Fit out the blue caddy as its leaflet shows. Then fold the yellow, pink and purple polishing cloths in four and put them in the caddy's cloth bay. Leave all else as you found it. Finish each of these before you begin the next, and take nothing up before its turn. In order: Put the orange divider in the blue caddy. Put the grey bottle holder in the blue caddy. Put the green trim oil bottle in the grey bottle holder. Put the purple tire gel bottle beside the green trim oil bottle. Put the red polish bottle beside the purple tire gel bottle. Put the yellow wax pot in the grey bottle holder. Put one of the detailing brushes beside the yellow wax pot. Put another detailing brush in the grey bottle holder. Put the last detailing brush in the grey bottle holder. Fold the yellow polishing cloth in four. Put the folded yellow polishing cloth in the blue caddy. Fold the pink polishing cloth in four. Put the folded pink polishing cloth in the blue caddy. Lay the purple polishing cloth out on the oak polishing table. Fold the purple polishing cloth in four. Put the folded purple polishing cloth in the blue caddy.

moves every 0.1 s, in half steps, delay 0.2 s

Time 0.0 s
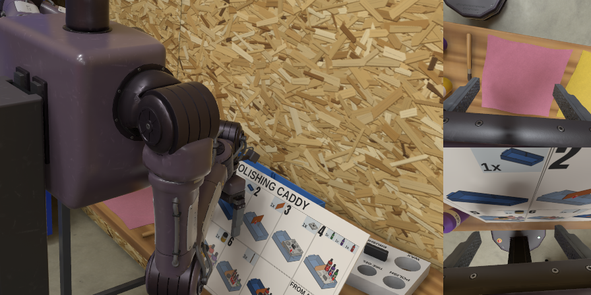C523 R509673548500600500568500426110e490651465 L449663624500600500432500573110e381569609

R501498497 L501498497
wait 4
R501496497502500499500 L497498499500504500500
R503492498502498496500 L496500505500510500500
R506486498506498494500 L494502509500516500500
R509480499507498493500 L492502513500520500500
R511476498508498490500 L490504517502526499500
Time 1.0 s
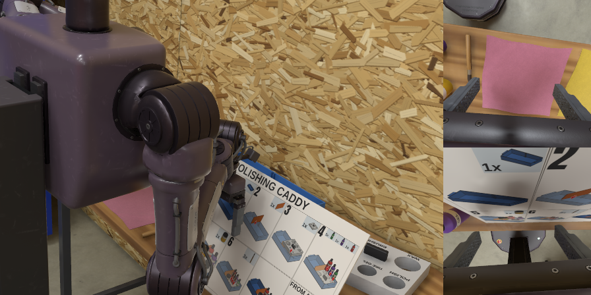C523 R510672548502600501568499427110e492651465 L448663625500600500436500577110e381569609

R512474499509498489500 L490504521502530499500
R512472499509496489500 L488504522500532500500
R514472500509496489500 L488506522500532500500
R514472500509496489500 L488506522500532500500
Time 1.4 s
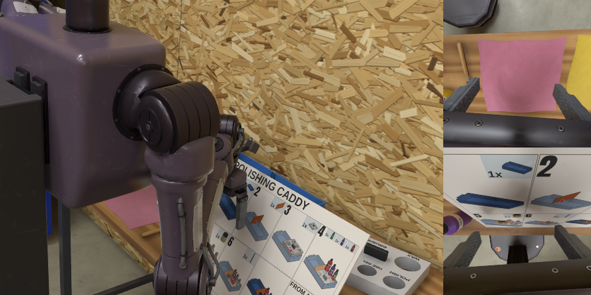C523 R512666548510599508570499428110e496651463 L446664630501600500453500589110e380570609

R513472498509496489500 L488504522501532502500
R512470499509498489500 L488504522501530502500
R512470499509498489500 L488506522500530500500
R514472500508496490500 L488506522502532499500
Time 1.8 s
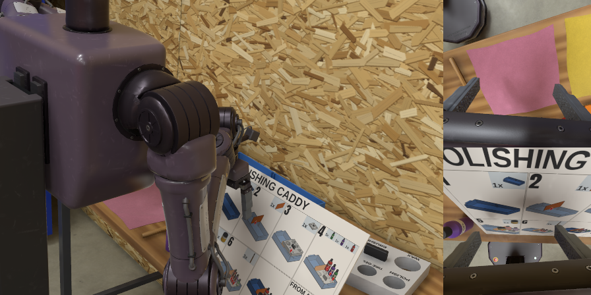C523 R515660549518597515572498430110e500651461 L444666635500600500477500597110e381570609

R514472500509496489500 L488504522502532499500
R513470498509498489500 L488504522500532500500e505510504
R512470499509496489500 L490504521500532500500
R512472499508496487500 L487506521500532500500
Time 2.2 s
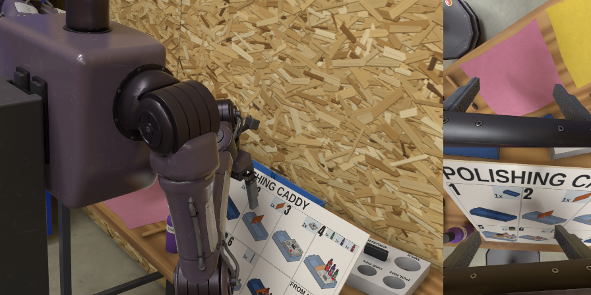C523 R518654549526594522573496432110e505650460 L441668641500600500501500600110e381571609

R512472499509498489500 L490504524502532499500
R514470500509498489500 L488504522500532500500
R513470498509496489500 L488504522500532500500
R513470498509496489500 L488504522502532499500
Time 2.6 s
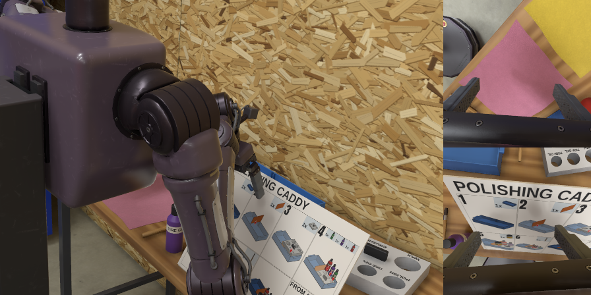C523 R521647550533590529574494433110e510648458 L439669647501600500526500597110e382572610

R512470499509496489500 L490504521502532499500
R512470499509496489500 L488504522501530502500e512510507
R512470499509496489500 L488504522501530502500e513508505
R513470501508498487500 L488506522500532500500
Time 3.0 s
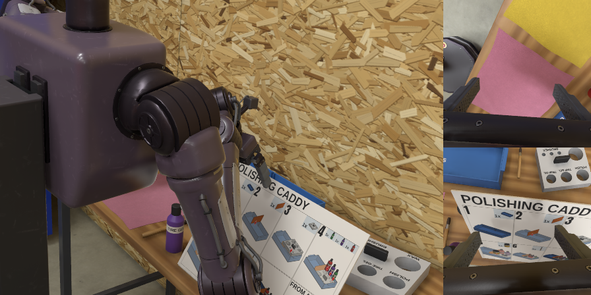C523 R524642550539585535575492435110e514647457 L437671652501600500546500589110e383572610

R512470499509498489500 L491504523502532499500
R511474498508498490500 L491504518500528500500
R508478497506498491500 L490502514500522500500
R506482498506498494500 L494500509502516499500
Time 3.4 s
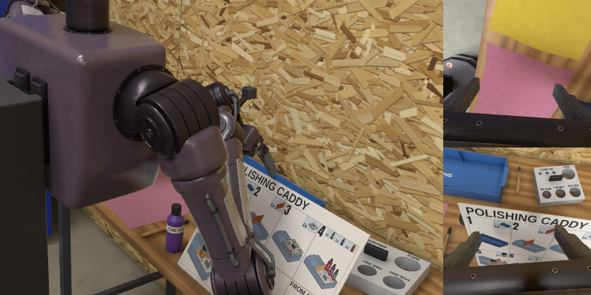C523 R526635551546579542576490436110e519645457 L435672657500600500566500575110e385573611

R505488497505498497500 L496500505502512499500
Le507508503
L499498498
R501500497
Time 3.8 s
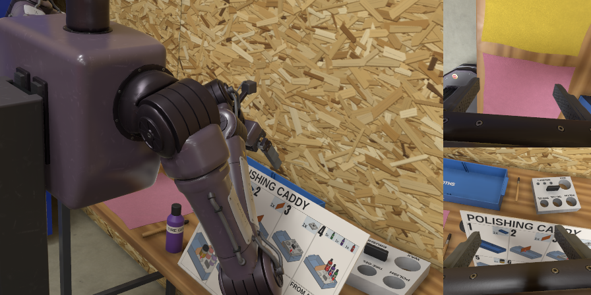C523 R528631551549574546576489437110e522643455 L433673661501600500577500564110e386573611

hold
hold
hold
R499498496 L501496494
R498498494 L500494493
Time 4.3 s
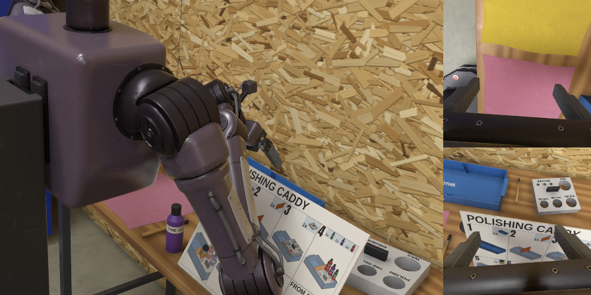C523 R528631551549574546576489437110e522643455 L433673661501600500576500565110e386574611

hold
hold
hold
hold
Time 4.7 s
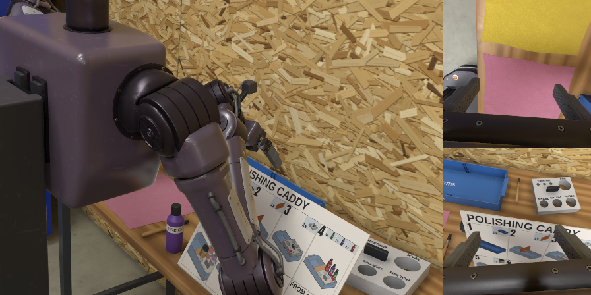C523 R528631551549574546576489437110e522643455 L433673660501600500576499565110e385574611

R500496500502500499500
R498492508505498497500
R495484521509494496500
R489476534514490495500e507498524
R481466547519486492500e513494530
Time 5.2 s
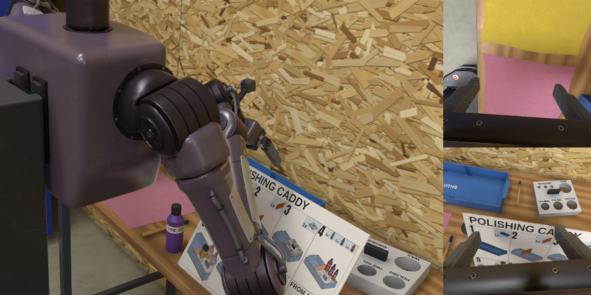C523 R527629553549572549577490438110e524642456 L433673660501600500576500565110e385574611

R473458560523482492500
R464452568526478492500
R452448571529474493500
R438444573530470491500e530472545
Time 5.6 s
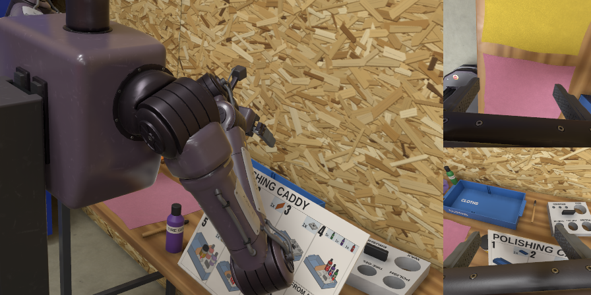C523 R523622565547561564584493445110e527641461 L433673660501600500576499565110e385574611

R424442573529464493500e531468549
R411446568527458494500e532458548
R398454559524452496500e536452550
R388468549517448496500e536446550
